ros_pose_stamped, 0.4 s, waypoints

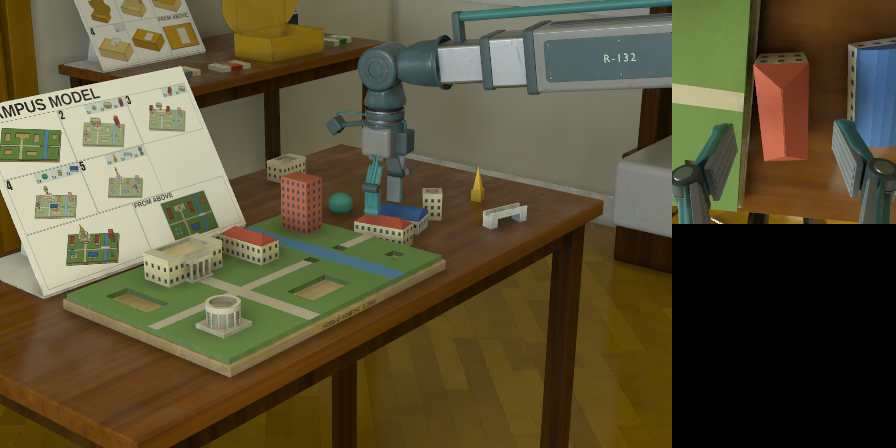R 598 117 73, 0 0 -100, 18 -98 0, 68. Base. Camera -451 1509 646, 60 -73 -33, -77 -64 0
pose: {position: {x: 0.5983, y: 0.1173, z: 0.0732}, orientation: {x: 0.996, y: 0.092, z: 0.002, w: 0.001}}
gripper: {position: 0.0681}
base: {forward: 0.0000, left: 0.0000, turn_left: 0.000}

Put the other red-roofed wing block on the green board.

pose: {position: {x: 0.5983, y: 0.1172, z: 0.0412}, orientation: {x: 0.996, y: 0.092, z: 0.001, w: 0.001}}
